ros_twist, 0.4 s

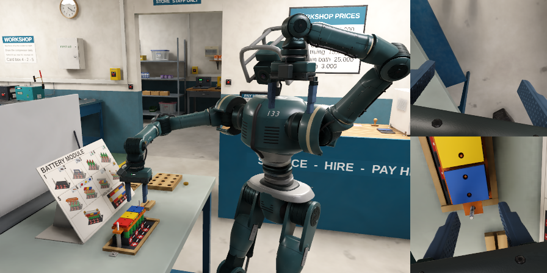R 525 -257 103, 0 0 -100, 61 -79 1, 52. L 330 255 493, 0 0 -100, 0 100 0, 110. Base. Camera 1078 711 610, -67 -71 -23, -73 68 1

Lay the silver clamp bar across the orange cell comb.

right_twist: {linear: {x: -0.153, y: -0.172, z: -0.004}, angular: {x: 0.00, y: -0.01, z: 0.75}}
right_gripper: {position: 0.040}
left_twist: {linear: {x: 0.000, y: 0.000, z: 0.000}, angular: {x: 0.00, y: 0.00, z: 0.00}}
left_gripper: {position: 0.110}
cmd_vel: {linear: {x: 0.000, y: 0.000}, angular: {z: 0.000}}
